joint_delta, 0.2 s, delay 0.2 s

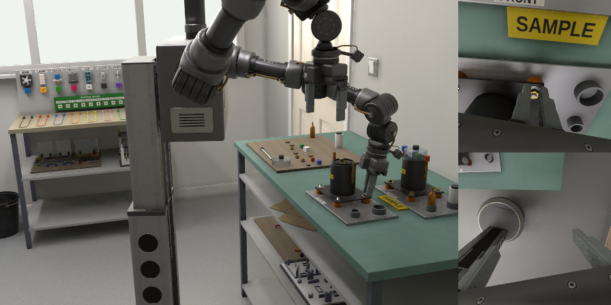R joints -29 139 49 131 -65 35 142, 389 -301 392, 0 0 -100, 50 -87 0, 110. L joints 82 -11 -118 34 -73 26 147, 587 49 48, -18 -3 -98, 15 -99 0, 12. Torso joints 835. Base. Camera 200 -1598 666, -4 96 -28, 100 3 -3

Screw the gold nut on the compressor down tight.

R500501501501501500502500 L516457379497539583325488 B500500500
